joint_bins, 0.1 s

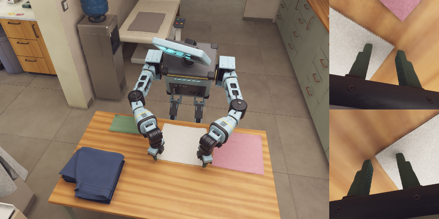R joints 116 12 -83 50 -94 93 -32, 649 -116 826, -9 4 -100, -93 34 9, 39. L joints 119 17 -90 53 -88 91 -34, 651 156 829, -8 -2 -100, 94 34 -8, 39. Torso joints 336. Base. Camera 1484 76 2033, -71 -13 -69, -17 99 0

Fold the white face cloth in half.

126 128 127 128 127 126 128 90 126 128 128 127 127 126 127 90 129 128 128 128
